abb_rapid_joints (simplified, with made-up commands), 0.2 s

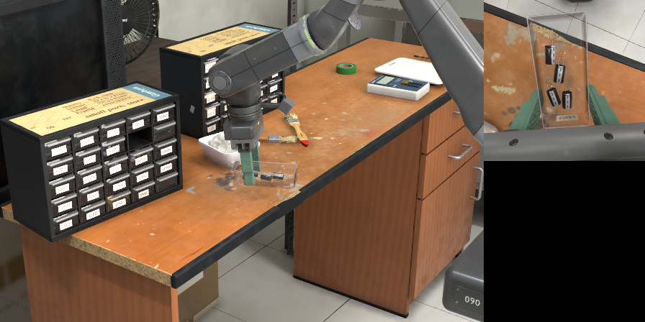R joints 77 50 70 -1 66 169, 120 -568 55, -4 9 -99, 91 42 0, 55. Torso joints 332. Camera 1337 299 734, -74 -54 -40, -59 81 -1
MoveAbsJ [76.9,50.3,69.6,-1.4,65.6,168.8], v10, fine, tool0;
g_MoveTo 54.7;
Set_torso [331.6];

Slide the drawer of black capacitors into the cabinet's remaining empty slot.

MoveAbsJ [75.7,46.7,70.1,-1.8,69.3,164.9], v200, fine, tool0;
g_MoveTo 48.7;
